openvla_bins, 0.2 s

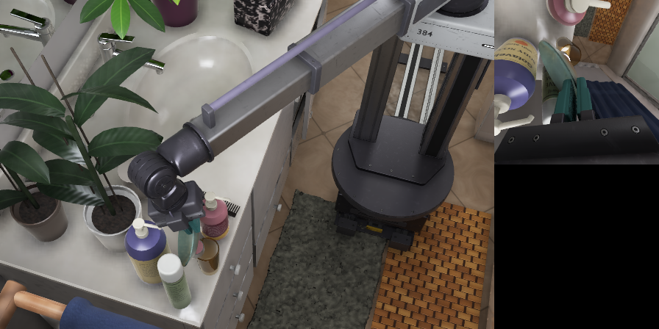R -110 115 1162, 30 53 79, 95 -25 -19, 6. Base. Camera 1257, -2 -54 -84

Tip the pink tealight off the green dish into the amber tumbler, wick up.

130 128 128 128 128 128 0 128 128 128
